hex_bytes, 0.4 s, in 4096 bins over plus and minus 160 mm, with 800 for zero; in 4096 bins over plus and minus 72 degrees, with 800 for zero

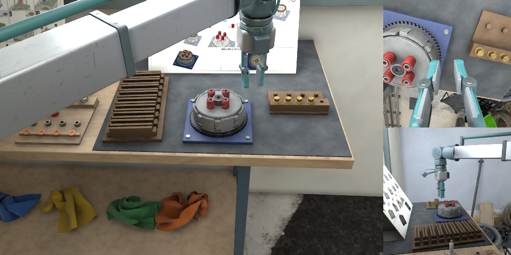R 116 479 702, 0 100 0, 98 0 18, 21. Base. Camera 581, -3 66 75, 100 5 0

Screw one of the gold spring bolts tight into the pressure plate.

7D5973886802805617C8B800800800
